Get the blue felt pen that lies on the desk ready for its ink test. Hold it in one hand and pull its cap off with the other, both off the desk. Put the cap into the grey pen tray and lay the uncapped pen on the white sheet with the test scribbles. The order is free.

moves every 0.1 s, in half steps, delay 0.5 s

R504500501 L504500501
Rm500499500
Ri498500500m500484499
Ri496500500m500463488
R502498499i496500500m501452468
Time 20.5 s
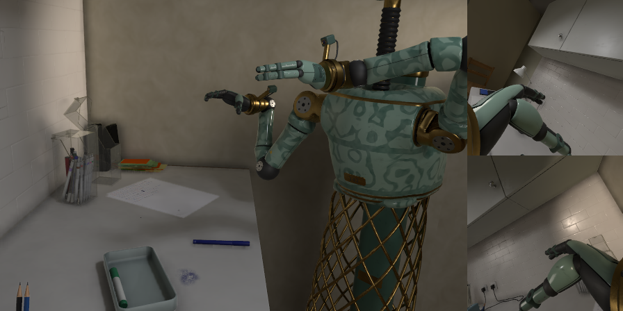C515 R495539549470516406410463522081t513490603i518589604m503590605e531588555 L516510453403518518521515597081t513510603i518411604m503411605e610495443

Ri497500500m502463463
Rm502482471
Rm501495487
R504500501m500498494
Rm500500496
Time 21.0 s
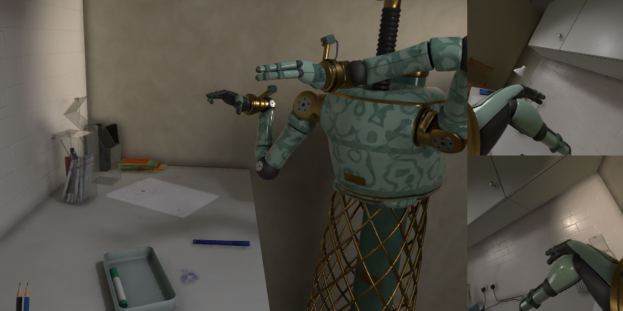C515 R495539549470516406410463522069t513490603i515589604m504554594e531588555 L516510453403518518521515597081t513510603i518411604m503411605e610495443

Lm500501500
Li498500500m500516499
Li496500500m500537488
Li496500500m501548468
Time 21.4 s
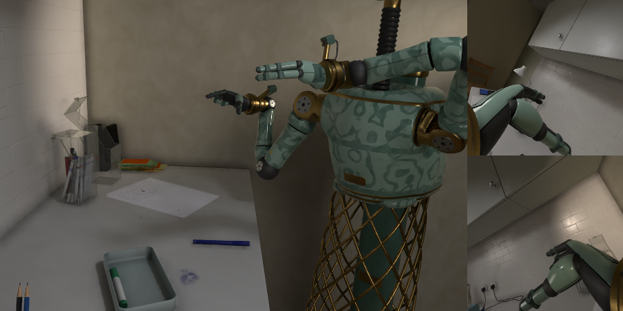C515 R495539549470516406410463522060t513490603i513589604m505536566e531587555 L516510453403518518521515597081t513510603i518411604m503411605e610495443

Li497500500m502537463
Lm502518471
Lm501505487
Lm500502494
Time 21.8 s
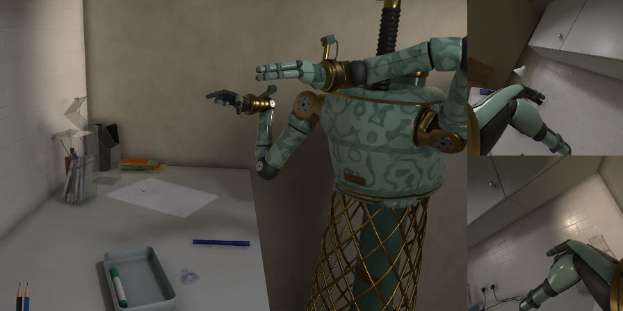C515 R495539549470516406410463522061t513489603i513589604m505537563e531588555 L516510453403518518521515597079t513510603i516411604m503427604e610495443

Lm500500496
Re518506509
Re545514527
Re562516539
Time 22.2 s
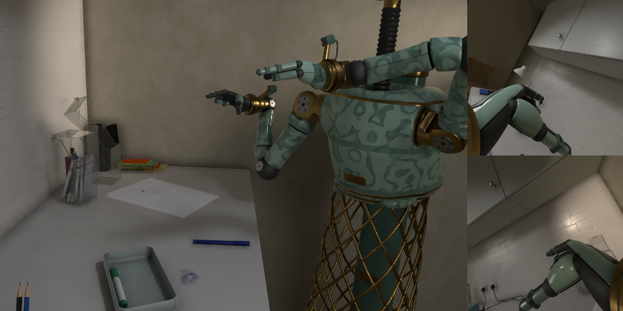C515 R495539549470516406410463522061t513489603i513589604m505537563e531588555 L516510453403518518521515597061t513511603i513411604m505463567e610495443

Re569510543
Re569502543
Re567494545
Re567488545 L502500499
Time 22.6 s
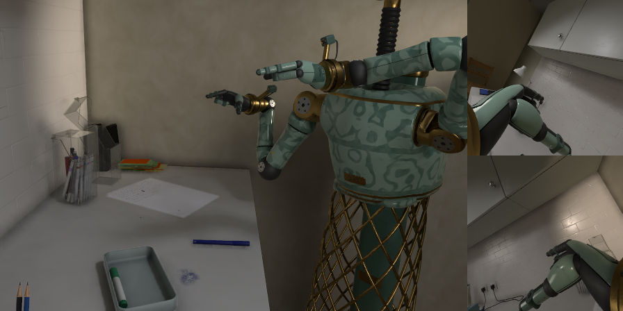C515 R495539549470516406410463522061t513489603i513589604m505537563e536589558 L516510453403518518521515597061t513511603i513411604m505463563e610495443

Re565480544
Re561472543
Re556466544
Re553462541
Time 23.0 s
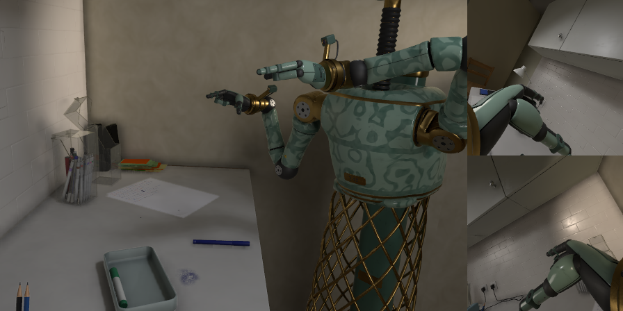C515 R495539549470516406410463522061t513489603i513589604m505537563e547590566 L516510453403518518521515597061t513511603i513411604m505463563e610495443

Re547456540
Re542452536
Re537450533
Re531450529
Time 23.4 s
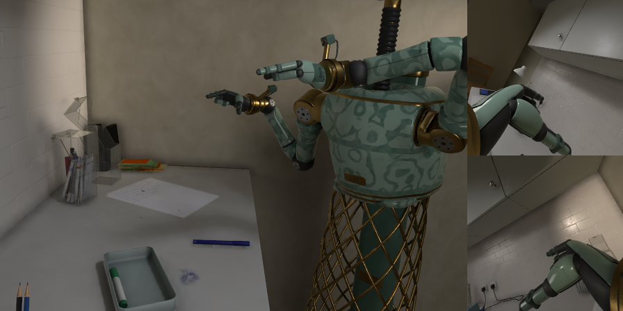C515 R495539549470517406410463522061t513489603i513589604m505537563e564584578 L516510453403518518521515597061t513511603i513411604m505463563e610495443

R502500499t500505501i499496501e522458525 L504502499t500495501i499504501
R502504492503496503500t500509500i499490498e503484511 L506506502494504498500t500491500i499510498
R503508482508490508500t500512496i500488495e484510500 L505510503488510497500t500488496i500512495
R503514474515486512500t500513489i500486488e471526492 L507518504483514495500t500487489i500514488
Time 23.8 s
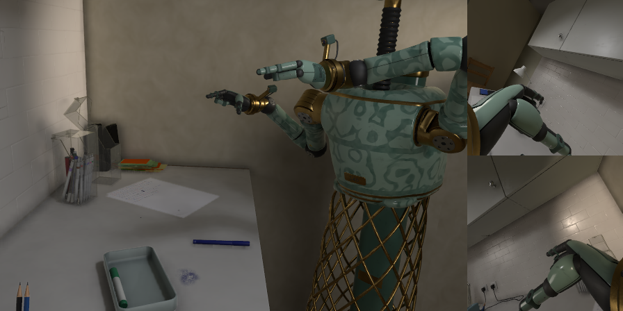C515 R495539549470516406410463522061t513489603i513589604m505537563e572576585 L516510453403518518521515597061t513511603i513411604m505463563e610495443

R503518466519482513500t500512487i501489488e463530490 L509524505479518492500t500488487i500511488
R502520461521480514500t500511490i500490492e460524493 L509524506475522491500t500489490i500510492
R503522459523478516500t501511495i501490497 L508526508473522491500t500489495i501510497
R503522459524478517500t501510498 L510528509473522491500t501490498i501506499
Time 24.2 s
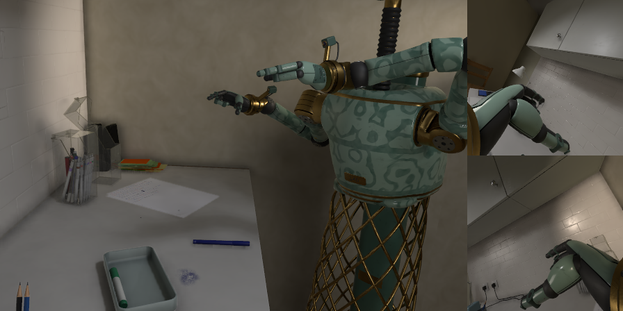C515 R495540547473518405410460518047t513498604i513579603m505537563e575569589 L516511453404520521525519595047t513502604i513421603m505463563e611495442

R501522457524478517500t501505499 L510528509473524491500t500495498i501507498m500500499
R501522457524478517500i500496500 L510528509473524491500t500499500i500503500
R503522457523478516500 L510528509473522491500t501500500
R503522457523478516500i500498500 L510528509472522490500t501499500i500500501
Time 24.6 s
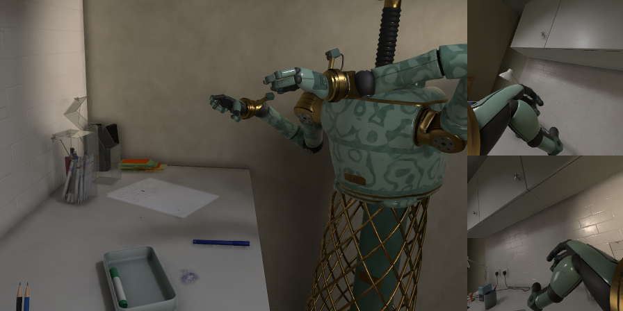C515 R495545540482529406413450501028t513511592i513566592m505537563e569574588 L517516455409529529538531587028t513489592i513434592m505463563e613497440

R503522457524478517500t500503500 L508528508472524490500t500499500i500502500
R503522457524478517500t500503499i501496498m500500499 L508526510473524491500t500492498i501509497m500500499
R503522457523478516500t500502500i500500499 L510528509473522491500t500499500i500499500m500500501
R503522457523478516500t500503500i501497499 L510528509473522491500i500498500m500500501
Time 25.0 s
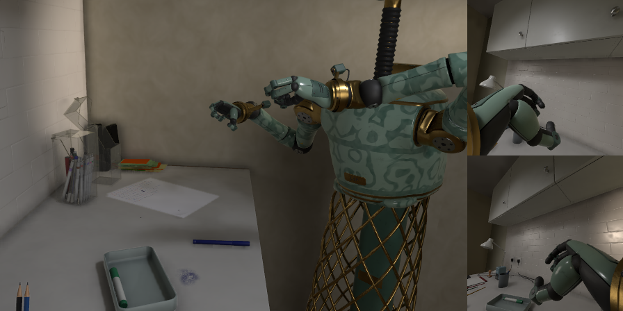C515 R495551530495545411424441474017t514518590i514559592m505537563e559575588 L519524457418544538556545569018t513483591i514441591m505463562e616500436

R504522455524478517500t500500501i500502501e450470509 L508526510473524491500
R504522455524478517500m500500501e446464508 L508526510473524491500
R504522455523478516500e444466501 L510528511473524491500
R504522455522478518500 L510528511472522490500
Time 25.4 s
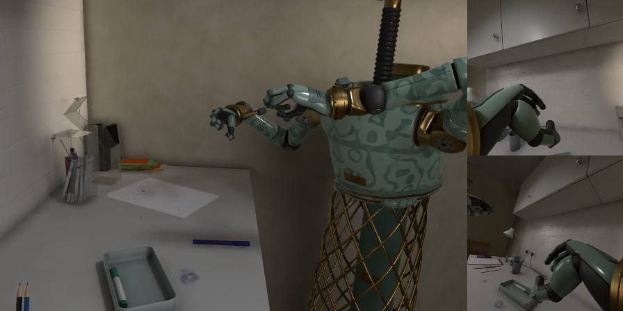C515 R496557520503560420438438452014t514520590i515556591m505537562e549572589 L521530460429558540570553548011t514478590i515446590m505463561e617502435

R504522455522478518500 L510528511472522490500
R504522455523478516500 L509528513473524491500
R504522455523478516500e439440488 L509528513473524491500
R506522456523478516500e438424483 L510528511473522491500
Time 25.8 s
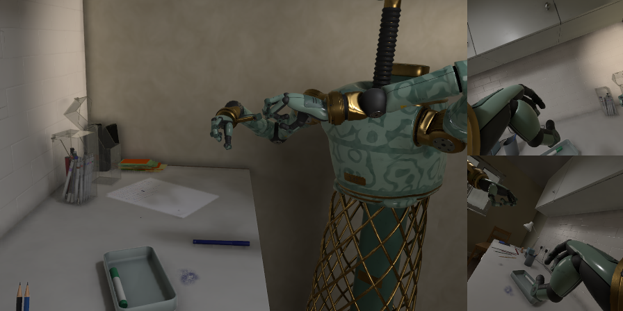C515 R496562511507574433456442431014t514521591i515558591m505537562e538566590 L522537462441571539581555523016t514480590i514441591m505463563e617503434

R505522458523478516500e440414476 L510528511473522491500
R505524460523480516500 L509528513473522491500
R506526462521482516500 L509526513473522491500
R506524471515484512500 L508524510477520492500
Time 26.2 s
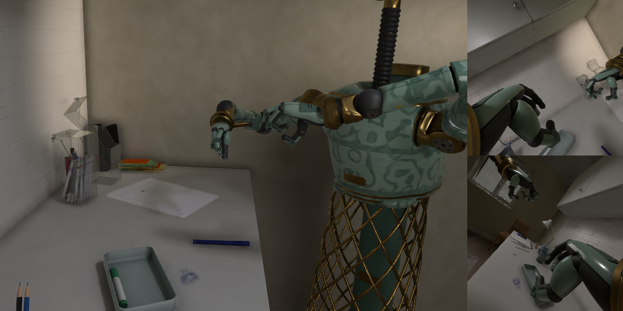C515 R496568501507585448476451416014t514520591i515558592m505537563e525556588 L524543464453582532586551497016t514481590i514441591m505463563e615503434

R506520479510488509500 L508520508481516493500
R505514489 L506512508487510494500
R505508495501498502500e490500491 L505506505492506498500
R504504499
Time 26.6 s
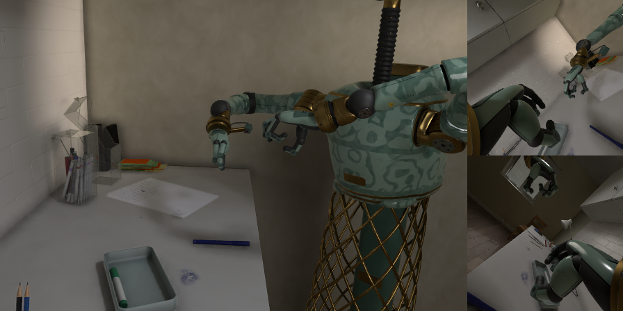C515 R496574493503593464495464407014t514520591i515558592m505537563e514539581 L525550466464591521587541473016t514481590i514441591m505463563e611502436

hold
L504500499
hold
hold
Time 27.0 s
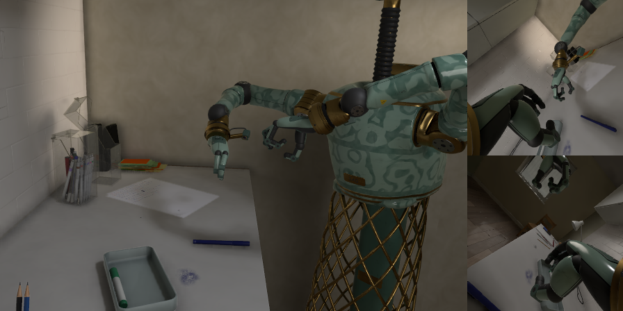C515 R496577490501595469502469405014t514520591i515558592m505537563e510535576 L526553467469594514586534461016t514481590i514441591m505463563e609501438

hold
R508498502 L506500502
hold
R508498502
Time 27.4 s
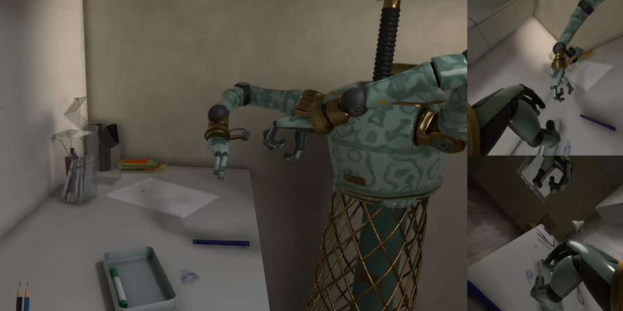C515 R496578489501595469502469405014t514520591i515558592m505537563e510535576 L526553467469594514586534461016t514481590i514441591m505463563e609501438

hold
hold
hold
L504500501
R504498499e497502495 L504504501e496510499
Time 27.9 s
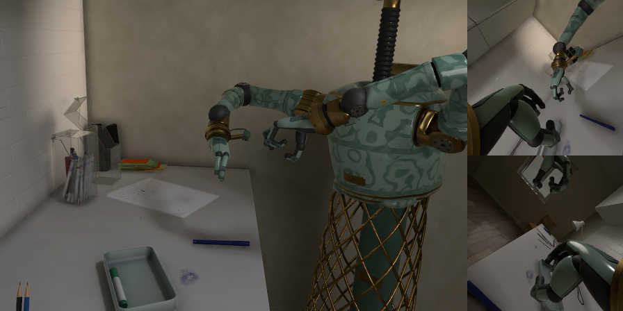C515 R497578490501595469502469405014t514520591i515558592m505537563e510535577 L527553467469594514586534461016t514481590i514441591m505463563e609501438

Re499508498 L504512501e496516499
Re499514498 L504518501e496522499
R504498501e501518498 L504524499e496526499
R504496501e501524498 L504528499e496532499
Re499526498 L504532501e496536499
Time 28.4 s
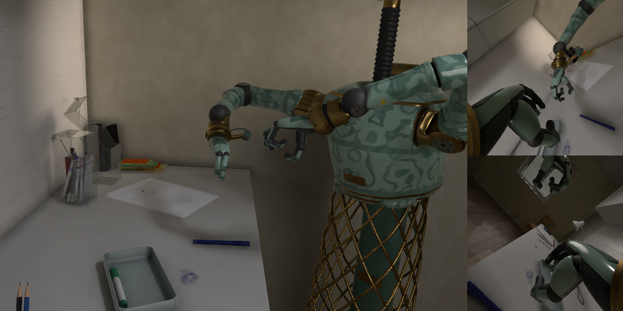C515 R497578490501595469502469405014t514520591i515558592m505537563e510535577 L527554467469594514586534461016t514481590i514441591m505463563e609501438

Re499528498 L502536501e494540498
Re499528496 L502538501e494542498
Re497528495 L504540501e496544499
Re497530495 L504542501e496544499
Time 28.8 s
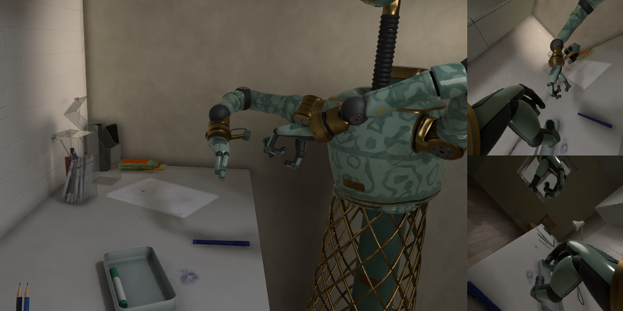C515 R497577490500595469502469405014t514520591i515558592m505537563e511540577 L527559467469594514586534461016t514481590i514441591m505463563e609506437

Re498528493 L504540499e496544499
Re498526493 L504540501e496544499
Re498526493 L504538501e496544501
Re498524493 L502536501e496540501
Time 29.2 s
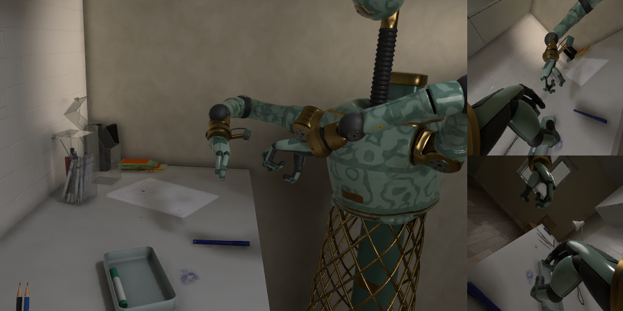C515 R497577490501595469502469405014t514520591i515558592m505537563e511547577 L527568468469594514586534461016t514481590i514441591m505463563e609515437

Re498520493 L502530499e496536499
R504502501e498516493 L504526499e496530499
Re498512493 L504522501e494524498
Re497508495 L502516501e494520498
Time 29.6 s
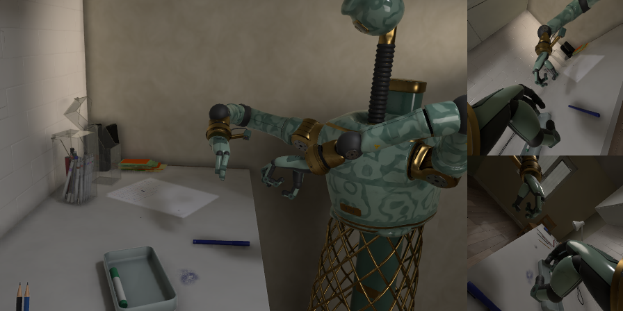C515 R497577490501595469502469405014t514520591i515558592m505537563e511553576 L527577468469594514586534461016t514481590i514441591m505463563e609524437

L502510501e494514498
Le496508499
hold
hold
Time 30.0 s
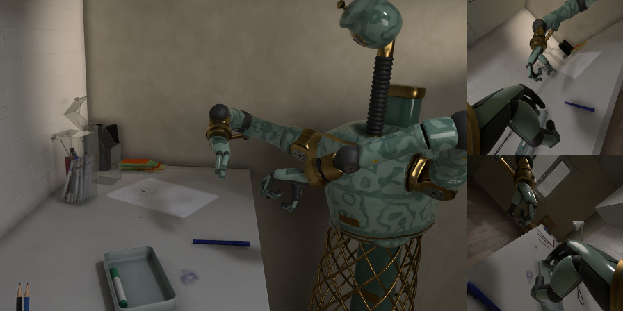C515 R497577490501595469502469405014t514520591i515558592m505537563e510557575 L527583467469594514586534461016t514481590i514441591m505463563e609530438

R502504499
R502520499
R502540501
R500562500
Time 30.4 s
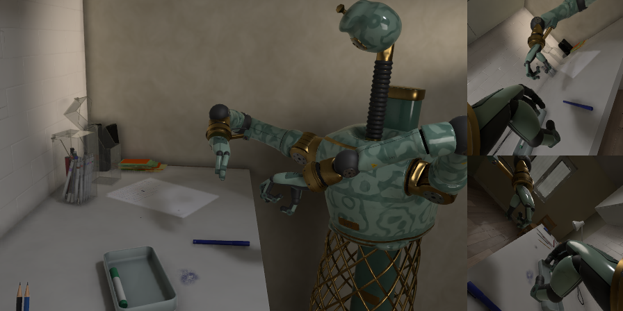C515 R497577490501595469502469405014t514520591i515558592m505537563e510558575 L527584467469594514586534461016t514481590i514441591m505463563e609531438

R500578500
R500588500
R500588500
R500576500
R502560501502502501500
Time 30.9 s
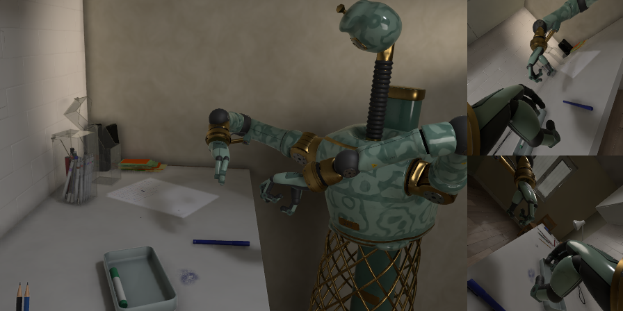C515 R497583490501595469502469405014t514520591i515558592m505537563e510561576 L527584467469594514586534461016t514481590i514441591m505463563e609531438

R502536501
R504518501
hold
hold
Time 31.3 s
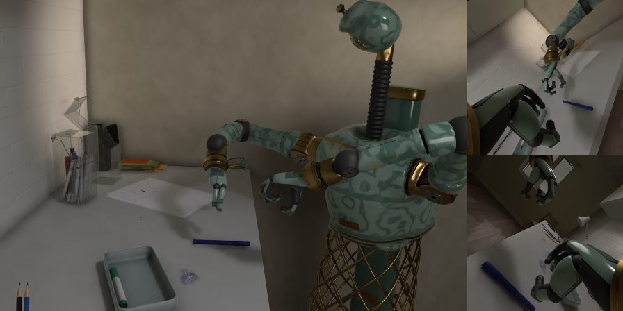C515 R496602489501595469502469405014t514520591i515558592m505537563e510565576 L527584467469594514586534461016t514481590i514441591m505463563e609531438

hold
R503506497508500500500
R503516495516500500500
R503524495522500502500
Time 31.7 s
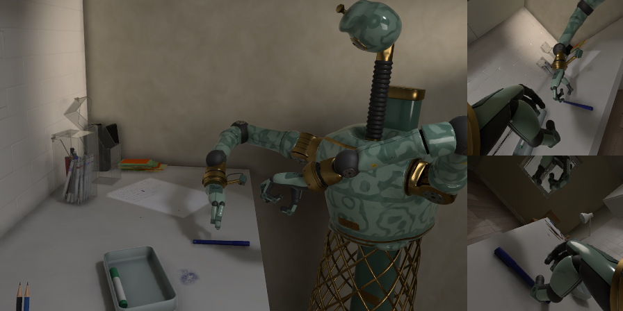C515 R496609489501595470501470405014t514520591i515558592m505537563e510565576 L527584467469594514586534461016t514481590i514441591m505463563e609531438

R503528495525498500500
R505528497518498501500
R504528499510500501500 L504500501
R504524501
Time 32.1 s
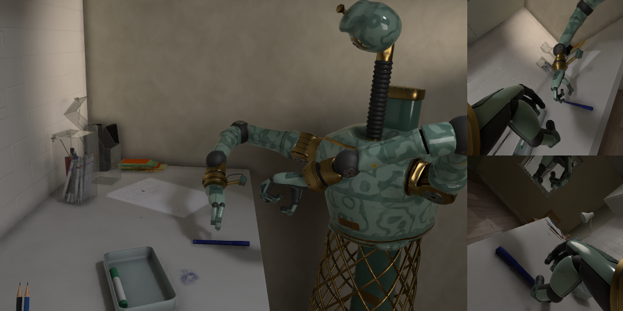C515 R496610489500596472501472404014t514520591i515558592m505537563e509564575 L527584468469594514586534461016t514481590i514441591m505463563e609531438

R504520501
R504514501
hold
R502510499
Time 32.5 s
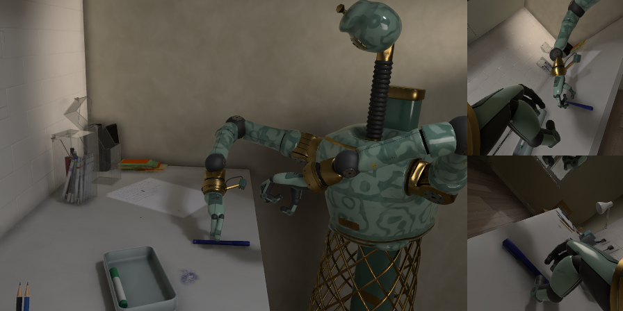C515 R496616489500599487502487401014t514520591i515558592m505537563e506559568 L527584467469594514586534461016t514481590i514441591m505463563e609531438

hold
hold
R502502499t501503502i500495500
R502496499
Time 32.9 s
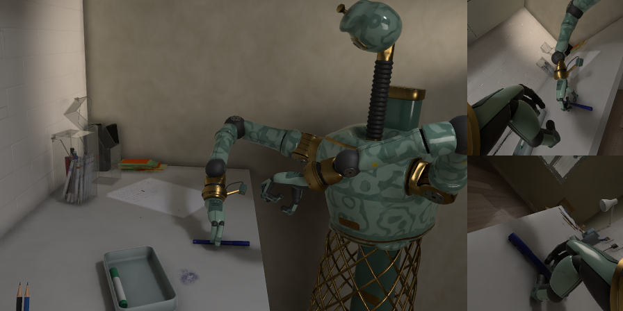C515 R496620489500599489502489401013t513522589i515558592m505537563e505559566 L527584468469594514586534461016t514481590i514441591m505463563e609531437

R502496501500500500500t501504501i500495500
Ri501495500
R506498502t500502500i501495500
Rt500499500i501495500
